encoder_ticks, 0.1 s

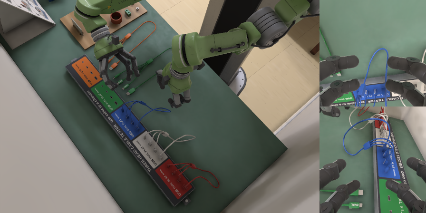R joints 21 -17 57 50 98 -109 19, 529 -130 106, 32 83 -45, 94 -22 26, 87, tips 18 -46 147, 18 57 147, -18 28 146, -18 -28 146. L joints -23 -13 65 63 125 142 33, 474 26 123, 6 -4 -100, 42 91 -1, 36, tips 18 26 131, 18 -26 131, -18 -26 130, -18 26 131. Torso joints 735. Base. Camera 829 185 980, -32 -17 -93, -61 79 6
2286,1855,2696,2621,3165,805,2259,87,18,-46,147,18,57,147,-18,28,146,-18,-28,146,1786,1901,2785,2760,3472,3666,2421,36,18,26,131,18,-26,131,-18,-26,130,-18,26,131,735,0,0,2048

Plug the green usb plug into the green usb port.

2286,1856,2696,2621,3164,806,2259,88,18,-46,146,18,57,147,-18,27,147,-18,-28,147,1760,1843,2800,2792,3425,3716,2496,35,18,26,131,18,-26,131,-18,-26,130,-18,27,130,735,0,0,2048
